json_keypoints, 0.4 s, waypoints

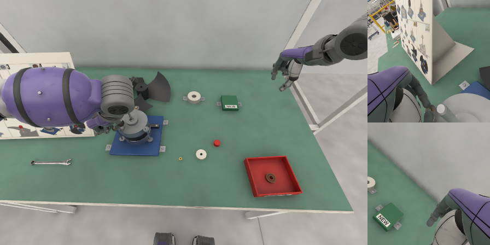R 530 -267 202, 0 0 -100, 97 23 0, 22, tips 15 21 124, 15 73 126, 7 43 74, -10 40 66. L 380 261 89, 5 -6 -100, -7 -100 6, 1, tips 18 -33 106, 19 -55 108, 7 -43 74, -10 -40 66. Base. Head 4 55. Camera 115 6 536, 57 4 -82, 8 -100 0
{"right": {"points": [530.3, -267.1, 322.1, 509.6, -272.3, 202.1, 550.9, -262.7, 202.0], "thumb": [14.8, 20.7, 124.4], "index": [15.1, 73.1, 125.7], "middle": [6.7, 43.3, 73.9], "ring": [-9.8, 39.9, 65.8]}, "left": {"points": [373.7, 267.9, 208.9, 379.0, 250.5, 89.9, 380.5, 271.2, 88.7], "thumb": [17.5, -33.4, 106.2], "index": [18.7, -54.9, 107.7], "middle": [6.5, -43.4, 74.0], "ring": [-10.0, -40.3, 66.0]}, "base": [0.0, 0.0, 0.000], "head": [0.076, 0.962]}

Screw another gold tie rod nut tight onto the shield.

{"right": {"points": [530.2, -267.3, 322.4, 509.5, -272.5, 202.5, 550.9, -262.8, 202.4], "thumb": [14.9, 20.5, 124.4], "index": [15.1, 72.2, 125.7], "middle": [6.6, 44.0, 73.3], "ring": [-9.8, 39.9, 65.9]}, "left": {"points": [380.0, 270.7, 209.3, 375.7, 253.7, 90.1, 387.3, 270.0, 89.1], "thumb": [17.5, -37.2, 104.6], "index": [18.7, -52.1, 106.5], "middle": [6.6, -43.5, 69.2], "ring": [-10.0, -40.4, 60.8]}, "base": [0.0, -0.1, 0.000]}
